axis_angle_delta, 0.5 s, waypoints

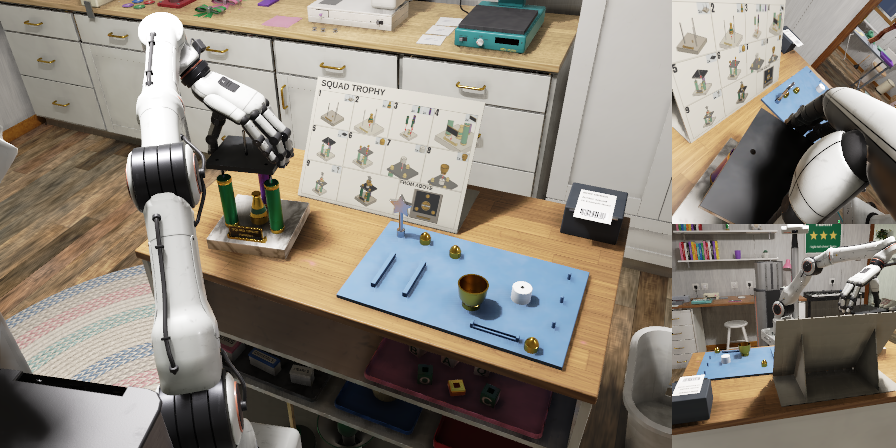R 669 103 989, 0 -2 -100, -3 -100 2, 136, tips 21 -23 171, 30 150 176, 6 148 178, -17 148 173, -40 141 149. Base. Camera -438 -347 1650, 78 19 -59, 20 -98 -5

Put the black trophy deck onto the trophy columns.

position: 0.5 -0.6 0.2; rotation: 0.04 -0.84 -0.54 1.7; thumb: -0.2 1.5 0.3; index: -0.1 -1.9 0.5; middle: 0.0 -0.9 0.1; ring: 0.1 -0.6 0.1; little: 0.0 0.1 0.0
base: 0.0 0.0 0.0
